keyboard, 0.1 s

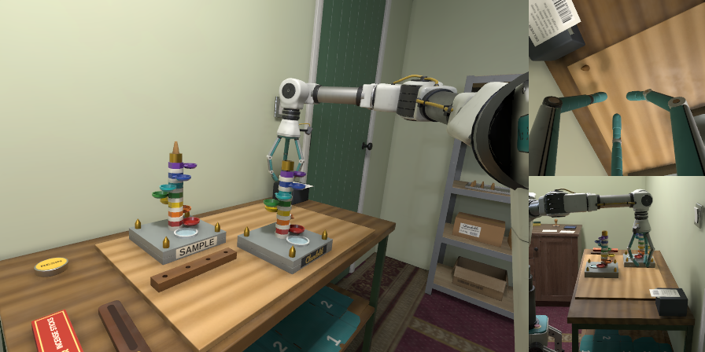R 76 174 916, -4 100 9, -8 8 -99, 38, tips 0 -25 200, 22 12 199, -22 13 199. Base. Camera 310, 1 18 98, 100 -7 0

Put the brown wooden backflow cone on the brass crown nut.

> d1 f15 w21
